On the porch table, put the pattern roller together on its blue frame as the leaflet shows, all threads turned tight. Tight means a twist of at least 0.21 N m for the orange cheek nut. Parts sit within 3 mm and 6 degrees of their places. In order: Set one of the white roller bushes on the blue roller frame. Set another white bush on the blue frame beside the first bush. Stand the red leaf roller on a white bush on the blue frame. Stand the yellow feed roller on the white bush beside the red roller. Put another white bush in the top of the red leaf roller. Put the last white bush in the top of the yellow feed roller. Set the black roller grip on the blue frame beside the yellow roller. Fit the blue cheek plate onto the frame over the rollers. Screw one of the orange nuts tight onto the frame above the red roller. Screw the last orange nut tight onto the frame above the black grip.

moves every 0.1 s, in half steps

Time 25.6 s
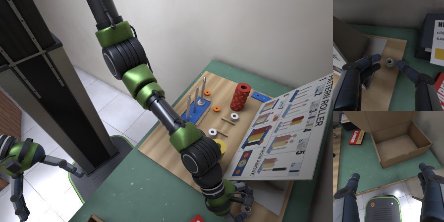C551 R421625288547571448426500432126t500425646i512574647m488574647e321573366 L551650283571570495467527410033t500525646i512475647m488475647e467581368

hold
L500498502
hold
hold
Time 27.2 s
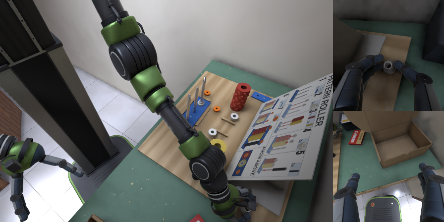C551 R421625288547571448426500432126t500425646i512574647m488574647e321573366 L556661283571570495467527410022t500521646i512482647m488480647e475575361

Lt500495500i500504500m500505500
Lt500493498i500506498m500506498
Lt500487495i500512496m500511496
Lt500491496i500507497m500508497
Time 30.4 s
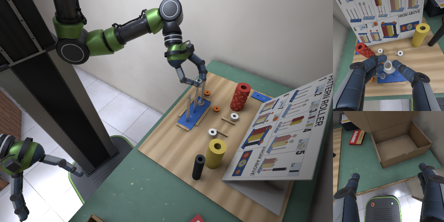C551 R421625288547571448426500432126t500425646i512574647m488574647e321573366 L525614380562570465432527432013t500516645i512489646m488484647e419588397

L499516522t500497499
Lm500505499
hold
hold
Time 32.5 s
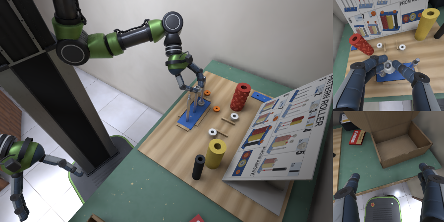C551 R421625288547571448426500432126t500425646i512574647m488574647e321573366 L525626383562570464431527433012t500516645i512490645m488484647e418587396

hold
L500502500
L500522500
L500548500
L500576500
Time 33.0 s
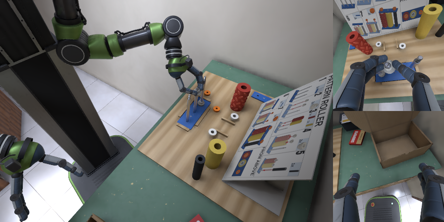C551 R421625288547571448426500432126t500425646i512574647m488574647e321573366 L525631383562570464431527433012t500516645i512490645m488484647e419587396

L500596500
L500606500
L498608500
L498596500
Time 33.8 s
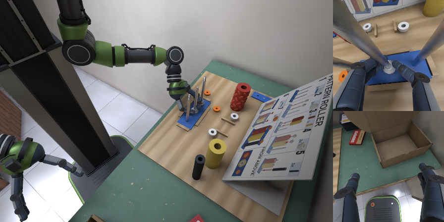C551 R421625288547571448426500432126t500425646i512574647m488574647e321573366 L525659383562570464431527433012t500516645i512490645m488484647e423588397

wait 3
Lt500499500m500503499
Lt500501500m500501500
Lt500502500i500498500m500499500
Lt500503500i500497500m500497500
L500500500t500504500i500495500m500496500
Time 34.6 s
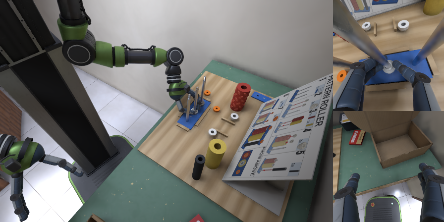C551 R421625288547571448426500432126t500425646i512574647m488574647e321573366 L525660383562570464431527433015t500517645i512488645m488482647e423588397

Lt500506500i500492500m500495499
Lt500507500i500492501
Lt500504500m500498500
Lt500501500i500496501
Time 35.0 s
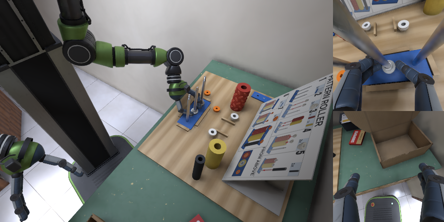C551 R421625288547571448426500432126t500425646i512574647m488574647e321573366 L525660383562570464431527433028t500524645i512480646m488478646e423588397

hold
hold
hold
L481484510
L463468525500498500500
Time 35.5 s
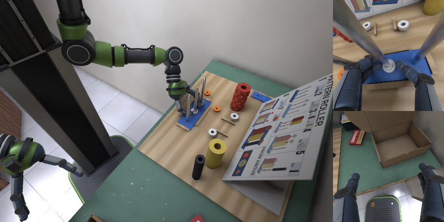C551 R421625288547571448426500432126t500425646i512574647m488574647e321573366 L523659384562570464431527433028t500524645i512479646m488478647e422588397

L456446552492492499500
L467432577485486496500t500504500i500495500m500495500
L488420594482478498500t500513500i500486500m500487500
L507414600482472502500t500521500i500479500m500479500
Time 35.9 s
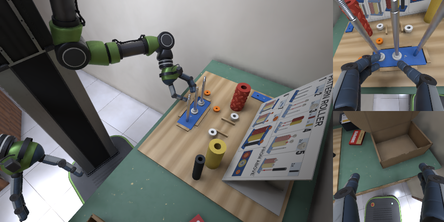C551 R420625288548571448426500432126t500425646i512574647m488574647e321573366 L519647397566567465438521425043t500531645i512471647m488470647e419587390

L525408598487466510500i500482500
L540406596490466513500
L552408592489466511500
L558414591487468510500
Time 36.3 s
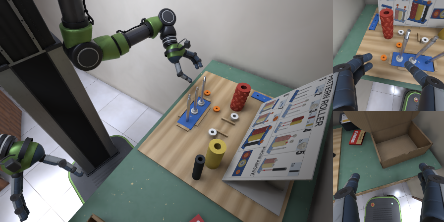C551 R421625288547571448426500432126t500425646i512574647m488574647e321573366 L526631413567569474453512412071t500545645i512456647m488457647e427589390

L561422583491472505500
L563434565497478504500m500499500
L558468513508492501500
L555498461516504500500
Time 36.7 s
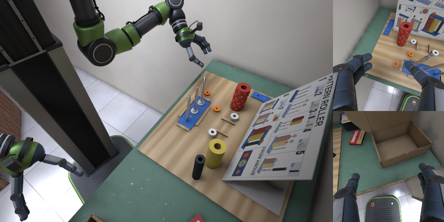C551 R421625288547571448426500432126t500425646i512574647m488574647e321573366 L537622422568571480463510408072t500545645i512456647m488456647e437590397

L569504427512504498500
L589490420504498499500
L607476422494490499500
L613472425490486499500
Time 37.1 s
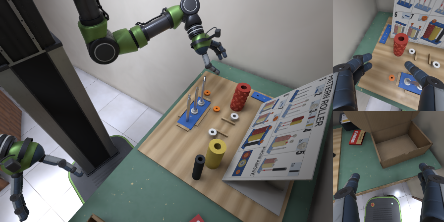C551 R421625288547571448426500432126t500425646i512574647m488574647e321573366 L552620408568571483464512407072t500545645i512456647m488456647e440590401

L616472427488486500500
L618470429490484499500
L617472439496480499500
L613478455502476498500
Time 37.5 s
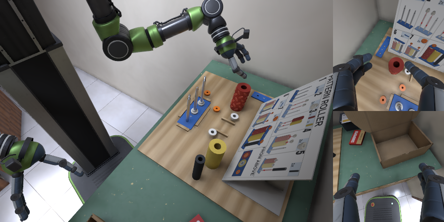C551 R421625288547571448426500432126t500425646i512574647m488574647e321573366 L573616397569571488474509404072t500545645i512456647m488456647e453590404

L592492490509470495500
L561506518513464492500
L506518519509460493500
L454522500498460496500
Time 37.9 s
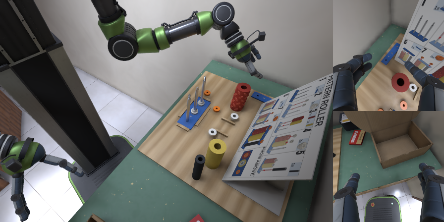C551 R421625288547571448426500432126t500425646i512574647m488574647e321573366 L582617398572569507495514401072t500545645i512456647m488456647e459589403

L411520469486460504500
L390514447481464508500
L393514439479468513500
L410520443479474513500
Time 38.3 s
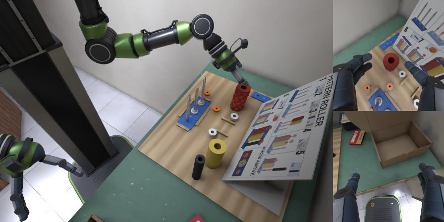C551 R421625288547571448426500432126t500425646i512574647m488574647e321573366 L564620390566574514516504401072t500545645i512456647m488456647e441590401

L453530466487482508500
L495538489
L514530500
L512516502498500500500
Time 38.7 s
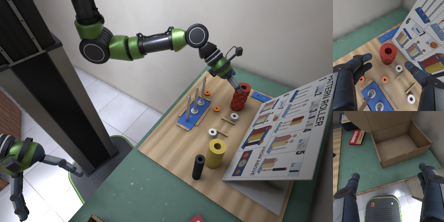C551 R421625288547571448426500432126t500425646i512574647m488574647e321573366 L562626387563576514522500402072t500545645i512456647m488456647e437590401

hold
hold
hold
hold
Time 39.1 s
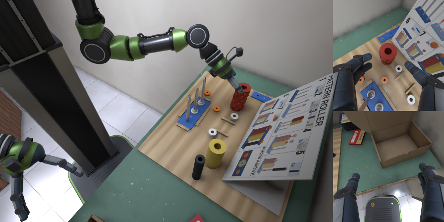C551 R421625288547571448426500432126t500425646i512574647m488574647e321573366 L562626387563576514522500402072t500545645i512456647m488456647e437590401

hold
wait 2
L513516504
L525532507
L535544510
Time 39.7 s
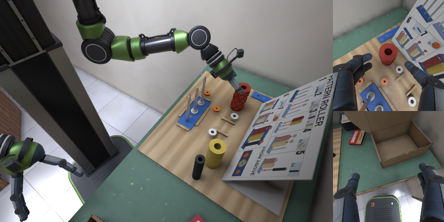C551 R421625288547571448426500432126t500425646i512574647m488574647e321573366 L564629388563576514521500402072t500545645i512456647m488456647e439590401

L537546509
L533542508
L527534507
L521528505
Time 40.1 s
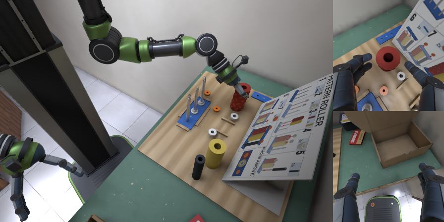C551 R421625288547571448426500432126t500425646i512574647m488574647e321573366 L570636389563577514521500402072t500545645i512456647m488456647e445590401

L519522504t500495500i500504500m500504500
L512516502t500488500i500512500m500512500
Lt500488500i500512500
L502502502t500499500i500501500m500501500
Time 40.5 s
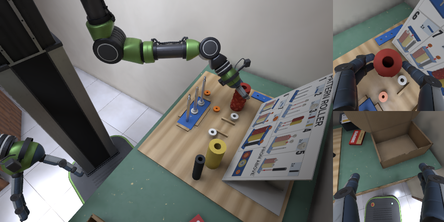C551 R421625288547571448426500432126t500425646i512574647m488574647e321573366 L573640389563576514521500402054t500536645i512464647m488464647e448590401

Lt500493499i500505499m500505499
Lt500481495i500514497m500514497
Lt500470490i500523494m500523494
Lt500472490i500523494m500523494
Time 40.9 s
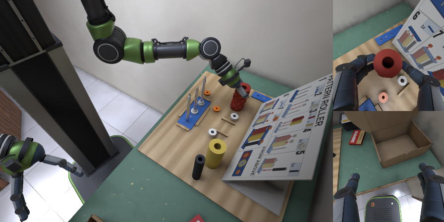C551 R421625288547571448426500432126t500425646i512574647m488574647e321573366 L573640390563577514521500402050t500533644i512465646m488465646e448590401

Lt500472491i500525494m500525494
L498486500t500474492i500524494m500524494
L498464500i500524495
L492440503500496500500t500475493i500523495m500523495
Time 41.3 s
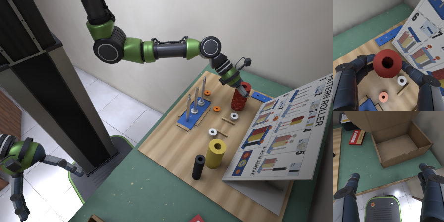C551 R421625288547571448426500432126t500425646i512574647m488574647e321573366 L573638390563576514522500402050t500532644i512465646m488465646e448590401

L483424506500492500500t500476493
L472410514500484500500i500522495m500522495
L458398521500476500500
L449388527500470500500t500476493i500521495m500521495
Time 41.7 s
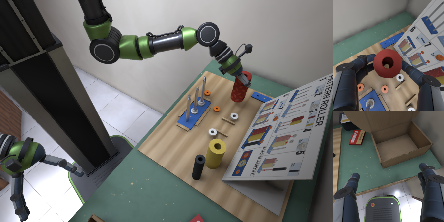C551 R421625288547571448426500432126t500425646i512574647m488574647e321573366 L569624392561577519529500404050t500532644i512466646m488465646e444590401

L443384527500466500500
L441384528500466500500
L443384529502466500500t500477494
L439388530502464500500
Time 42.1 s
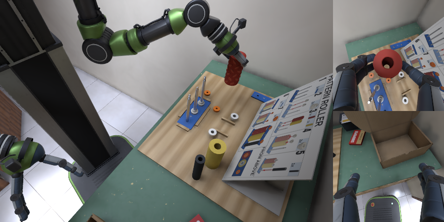C551 R421625288547571448426500432126t500425646i512574647m488574647e321573366 L559604397557577530547500412050t500532644i512466646m488465646e439590401

L433392531500464500500
L419412526500462500500
L398442521500462500500
L397478497500462500500
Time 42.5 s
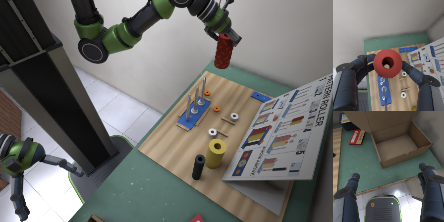C551 R421625288547571448426500432126t500425646i512574647m488574647e321573366 L546588402549577542565500424050t500533644i512466646m488465646e434590402

L413510463500464502500
L443530445502470500500
L471542449502480500500
L490536469
